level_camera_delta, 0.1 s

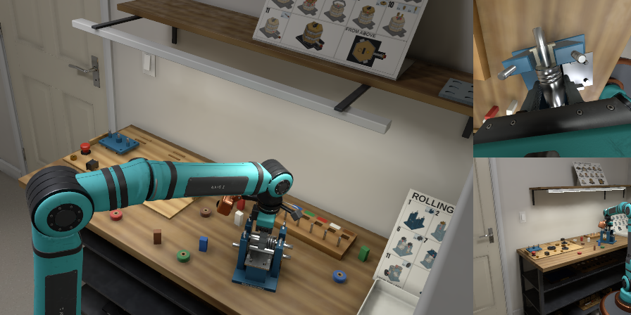R 162 907 1000, 0 100 0, -22 0 -97, 41. Base. Camera 1014, 5 53 85, 100 -9 0

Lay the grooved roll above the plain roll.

R500500500500500500515 B500500500
